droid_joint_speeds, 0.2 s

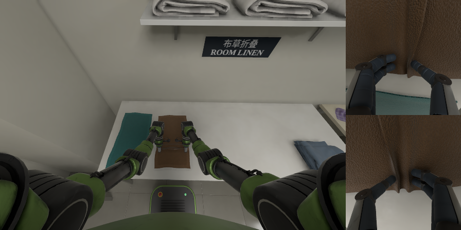R joints -15 22 44 10 -104 14, 471 -100 818, 1 0 -100, 100 0 1, 33, tips 0 -25 144, 12 25 146, -12 25 146. L joints -14 22 44 9 -105 13, 470 105 818, 1 0 -100, -100 1 -1, 31, tips 0 24 144, 12 -24 146, -12 -24 146. Torso joints 807. Base. Head 0 55. Camera 105 0 1803, 57 0 -82, 0 -100 0

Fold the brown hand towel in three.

[0.00, 0.01, -0.02, 0.00, 0.01, 0.00, 0.56, 0.000, -0.046, 0.001, 0.000, 0.050, 0.000, 0.000, 0.045, 0.000, 0.01, 0.01, -0.01, -0.01, 0.00, -0.01, 0.56, 0.000, 0.049, 0.000, 0.000, -0.049, 0.000, 0.000, -0.049, 0.001, -0.001, 0.000, 0.000, 0.00, 0.00, 0.00]
